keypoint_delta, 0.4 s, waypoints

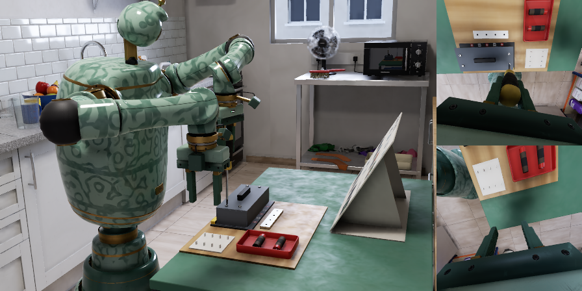R -43 391 1094, 0 100 1, 92 0 -39, 50. L 11 342 1348, -1 100 -2, -59 -3 -81, 29. Base. Camera 568, -1 24 97, 100 3 0

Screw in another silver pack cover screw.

R500500500 L499499497535501524465499483 B500500500
